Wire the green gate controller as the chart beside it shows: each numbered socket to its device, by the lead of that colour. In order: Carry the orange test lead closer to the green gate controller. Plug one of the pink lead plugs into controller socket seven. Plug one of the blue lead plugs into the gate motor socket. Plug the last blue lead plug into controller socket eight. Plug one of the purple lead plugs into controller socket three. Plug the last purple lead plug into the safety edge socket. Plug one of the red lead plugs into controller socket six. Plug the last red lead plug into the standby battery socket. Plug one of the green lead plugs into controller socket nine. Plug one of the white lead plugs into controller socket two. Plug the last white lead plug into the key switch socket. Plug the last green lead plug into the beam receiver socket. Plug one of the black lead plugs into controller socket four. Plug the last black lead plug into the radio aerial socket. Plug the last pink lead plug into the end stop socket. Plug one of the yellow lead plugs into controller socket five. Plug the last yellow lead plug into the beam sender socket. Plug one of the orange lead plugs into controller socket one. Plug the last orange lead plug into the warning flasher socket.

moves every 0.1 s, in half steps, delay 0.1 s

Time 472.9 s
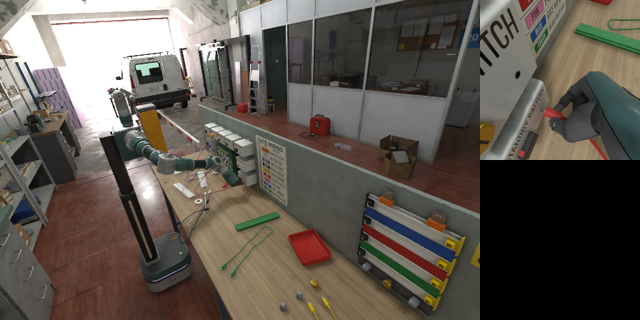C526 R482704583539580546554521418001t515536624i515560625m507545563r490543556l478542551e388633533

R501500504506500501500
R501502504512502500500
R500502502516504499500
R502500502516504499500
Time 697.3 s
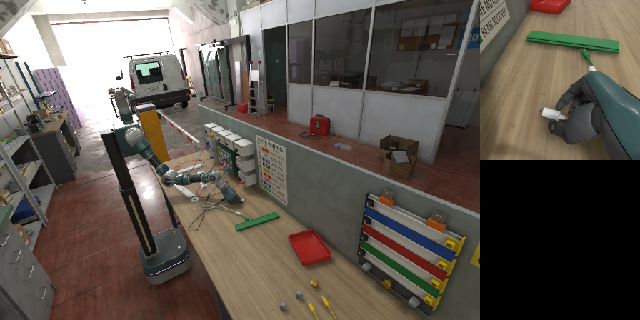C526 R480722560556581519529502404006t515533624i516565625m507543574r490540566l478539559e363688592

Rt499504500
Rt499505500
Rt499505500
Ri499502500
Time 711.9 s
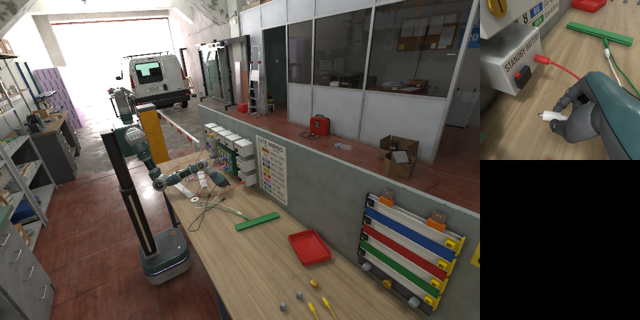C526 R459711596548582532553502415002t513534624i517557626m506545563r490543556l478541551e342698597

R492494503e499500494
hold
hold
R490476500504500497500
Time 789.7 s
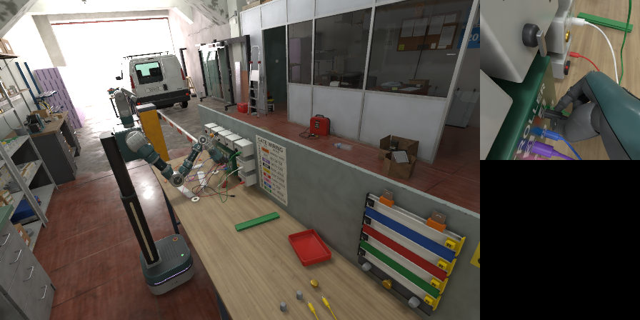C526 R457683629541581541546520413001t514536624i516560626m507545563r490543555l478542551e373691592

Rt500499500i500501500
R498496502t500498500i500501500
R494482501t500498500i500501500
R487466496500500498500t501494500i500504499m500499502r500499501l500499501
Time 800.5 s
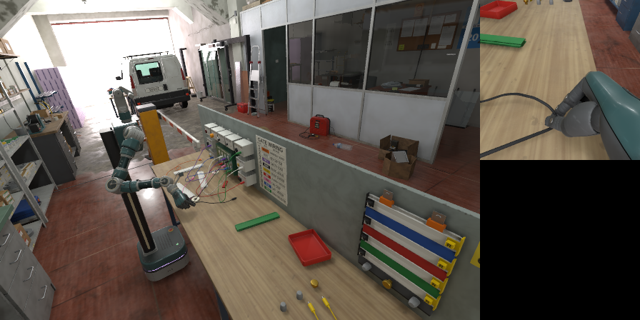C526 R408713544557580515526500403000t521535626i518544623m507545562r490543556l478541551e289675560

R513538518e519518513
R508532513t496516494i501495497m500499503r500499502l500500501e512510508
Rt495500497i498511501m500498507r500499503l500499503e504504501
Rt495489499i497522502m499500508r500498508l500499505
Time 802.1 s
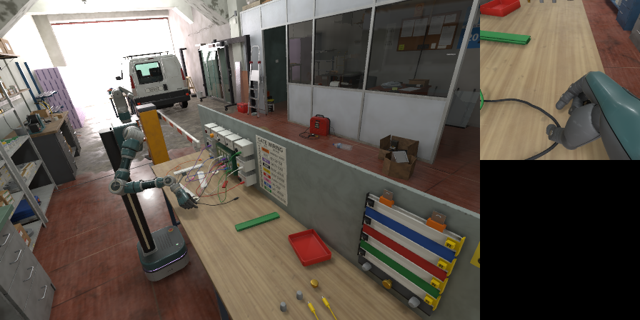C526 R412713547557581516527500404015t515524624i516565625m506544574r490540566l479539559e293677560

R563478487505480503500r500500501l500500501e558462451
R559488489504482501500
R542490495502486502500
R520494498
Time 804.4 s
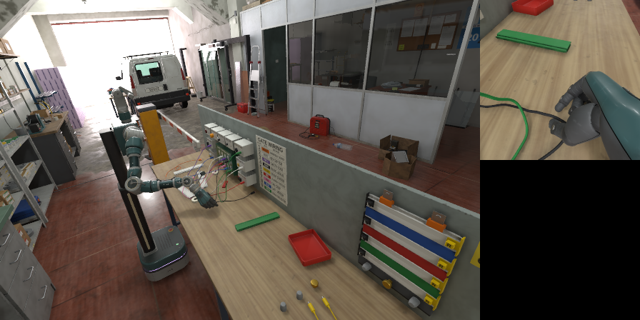C526 R444717548554581525539503408004t515533623i516562625m506543574r490540565l479539559e323674554

R509532506t500499500i499500500m500500501r500500501l500500501
R498520502t499494502i498505502l500500501
R498508500m500500502r500500502
R498502500
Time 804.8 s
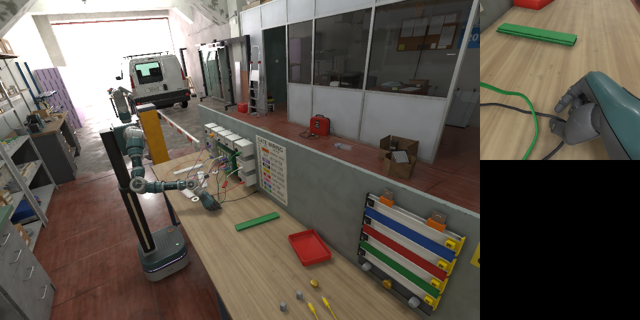C526 R447722549554581525538503408004t515533624i516560625m506543574r490540566l478539559e327677558

Ri500502500
Ri500503500
hold
Rt500506500i500497501
hold
R498504502t500506500i500495500
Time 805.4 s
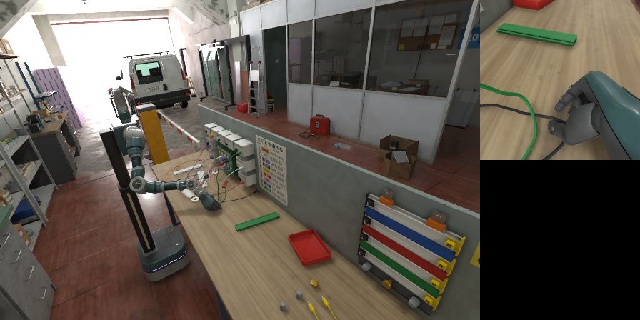C526 R447722549554580525538503408006t515531625i516561625m506544574r490540566l478539559e327677558

Rt500505500i501493500
Rt500505500i501493500
R496504503t500505500i501492499
Rt500506500i501491498
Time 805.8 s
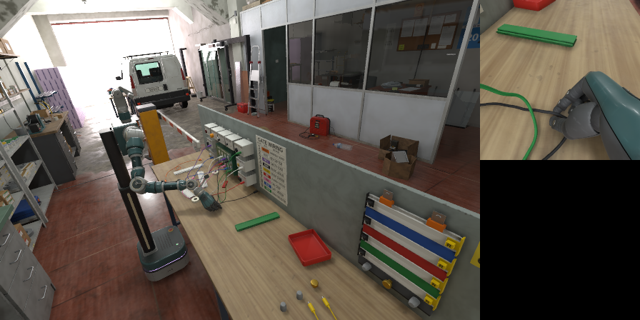C526 R447722548554580525538502408000t515539625i516556627m506544574r490540566l478539559e328677558

Rt499506499
Rt499506499
Rt499505498
Rt499510496i501491497m500500498r500500498l501500499
Rt500515494i502486495m500500497r500500497l501500497
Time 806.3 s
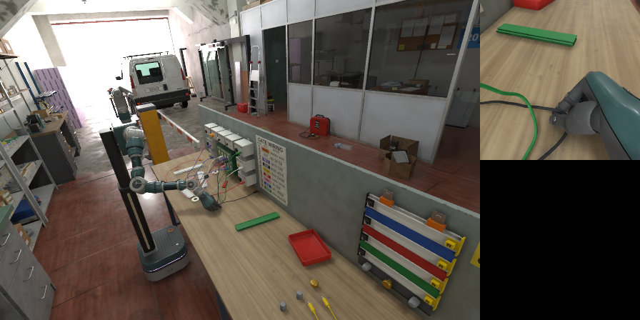C526 R447722549554580525538503408000t516541626i517551626m506544574r490540566l478539559e327677558

Rt500516494i502485494m500500497r500500497
Rm500500497r500500497l501500497
Rm500500497r500500497l501501498
Rm500500497r500500497l501501498
Rm500500497r500500497l500500498
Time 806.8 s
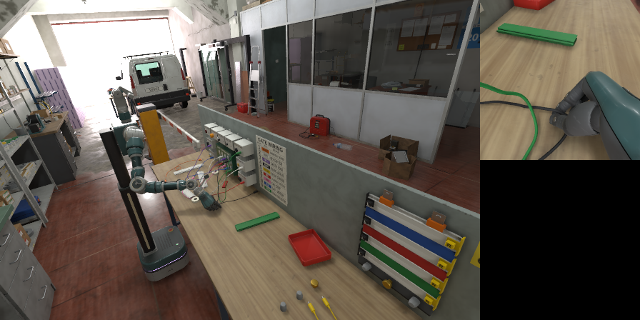C526 R447722549554580525538503408000t516541625i517550625m506544569r490540561l479540555e327677558

Rm500500497r500501497l500500498
Rm500500497l500500498
Rm500500497r500501498l500501498
hold
Rm500501498r499501499l500501499
Rr499501499l500501499
Rm500501499r500501499
Rr500501499
Rr500502499
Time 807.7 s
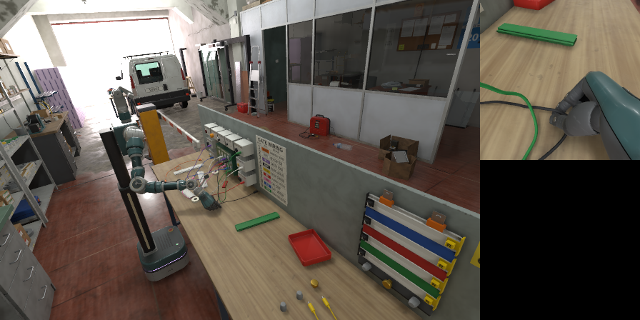C526 R447722549554580525538503408000t516541625i517550625m506545563r490542556l478542551e327677558

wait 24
R491504497
R479504494
R466502490
R459502489
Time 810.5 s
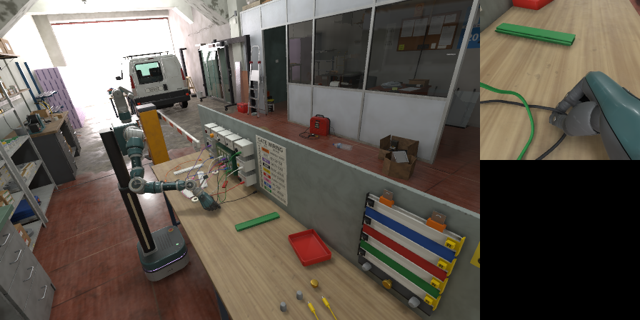C526 R445723548554580525538503408000t517541625i517551625m506545563r490543556l478542551e326677558

R459502489
R461502489
R461502489
R461502489
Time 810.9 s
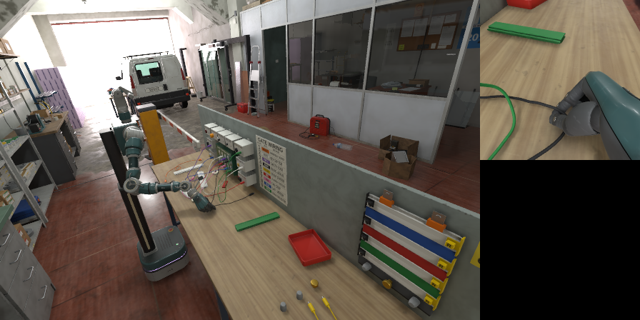C526 R438723545554580525538503408000t517541625i517551625m506545563r490543556l478542551e319677556

R462502491
R461502489
R461504489
R463504488
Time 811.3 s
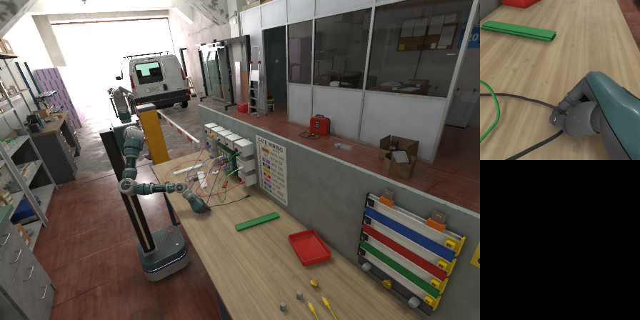C526 R430723543554580525538503408000t517541625i517551625m506545563r490543556l478542551e311676555

R461504487
R461504485
R458502483
R458504481
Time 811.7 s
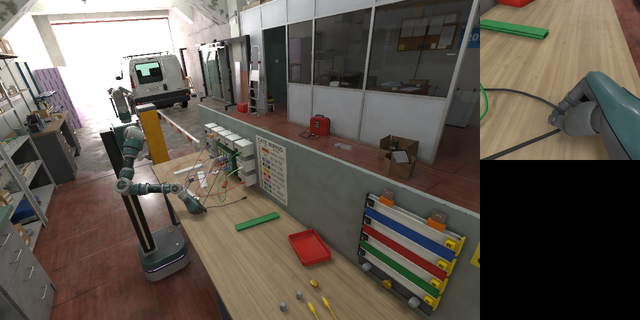C526 R424723542554580525539503408000t518540625i517550625m506545563r490543556l478542551e305675555

R455506478
R455504476t497518494
R453506474
R452506472
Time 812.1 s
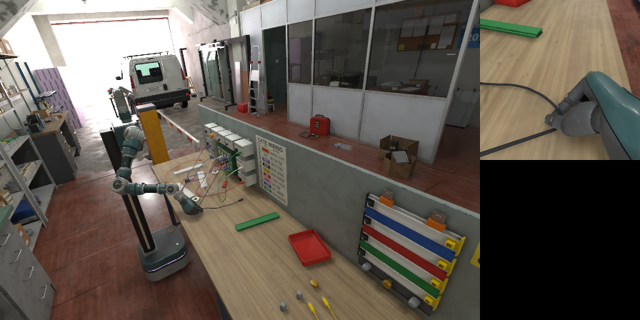C526 R418722541554580525539503408000t524537626i518546624m506545563r490543556l478542551e299674555

R450506470t492521493
R448508469
R445508467t488521494
R445508465
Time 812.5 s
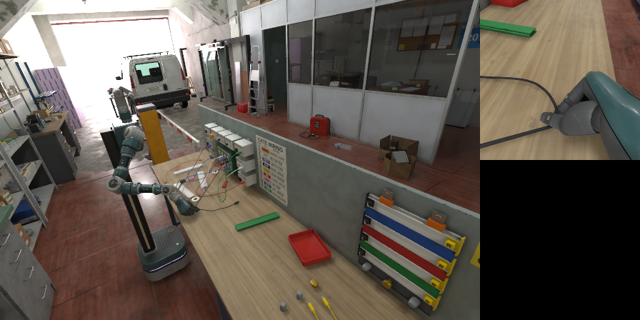C526 R411722539554580525539502408000t531537625i519540622m506545563r490543556l478542551e293672556

R443510464
R442510462
R449508462500502502500
R480496489t489515495
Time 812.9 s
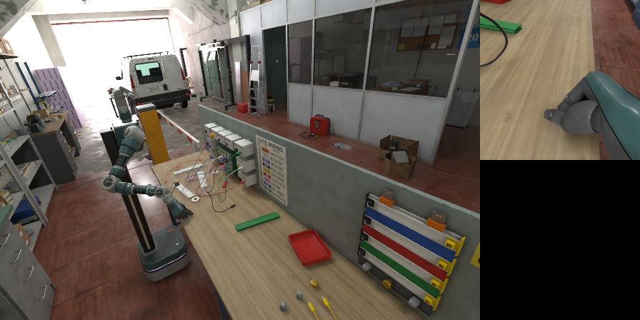C526 R401723532553581524537503407000t528544624i518542622m506545563r490543556l478542551e285670556

Ri501493497
hold
Rt487498500i499507502m500499503r500499503l501499503
Rt490498500m500499505l501499502 B500500500
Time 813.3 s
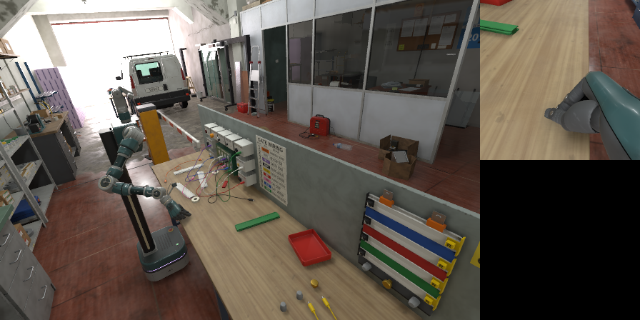C526 R400723532554581524538503407000t528545624i518544623m506545563r490543556l478542551e283668556

R500496502t490495501i499510503m500499506r500499502
R503494506t489489500i498517503m500500506r500497504l500500502
R503494506t489483500i496525503m500500506r500499503l500499506
Rt491490500i497516502m500500505r500499503
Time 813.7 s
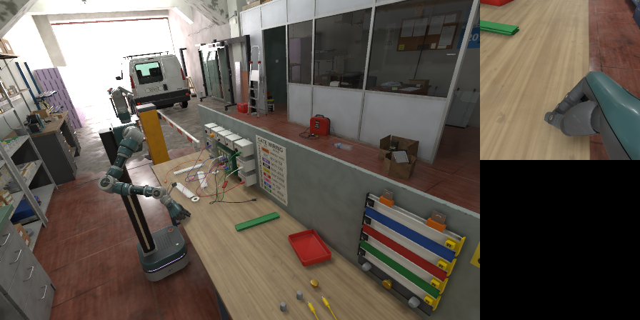C526 R400722532554581524538503407000t521537625i517553626m506544570r490540560l479540554e283668556

R503484504500498500500t497503499i500499498r500500502l500499504
R505466505t498504500i500497499r500500502
R527462515500498500500t499497500i499504499r500500502
R556472531500496500500t500491500i499510500r500500502
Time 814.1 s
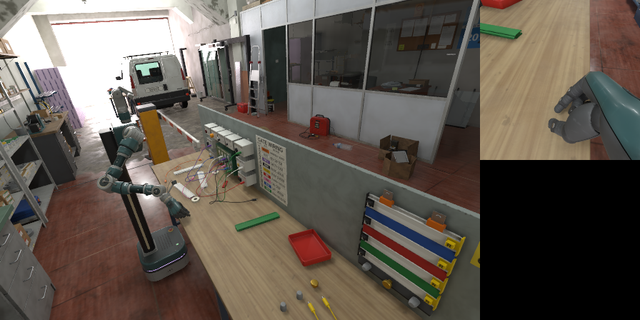C526 R401718533554581525538503408003t516534625i515560626m506544574r490540563l478539559e283667554

R578480541500494500500t500492500r500500502e570512481
R583486542500494502500r500500502e578510482
R580486540500494502500e579510486
R578486541500496500500e580508492
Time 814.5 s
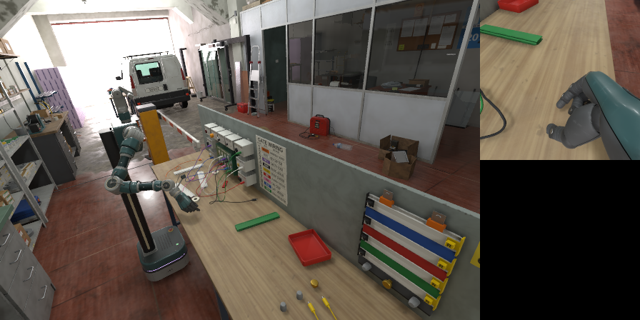C526 R417714541552581527542503409016t515525625i515569626m506544574r490540566l478539559e295669551

R565486535500496500500e568506494
R550490528500496500500e552502497
R527494515
R509496506
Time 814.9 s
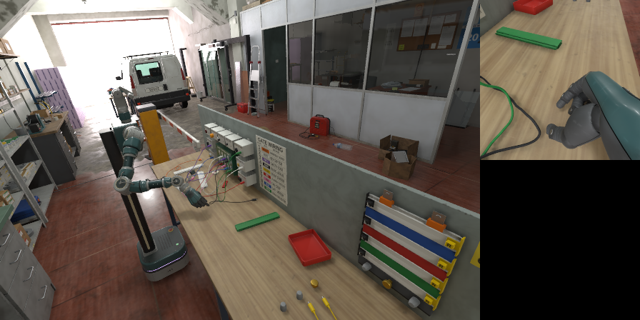C526 R430711547551581529545504411016t515525625i515569626m506544574r490540566l478539559e308670550

hold
hold
hold
hold
R516496485500496500500
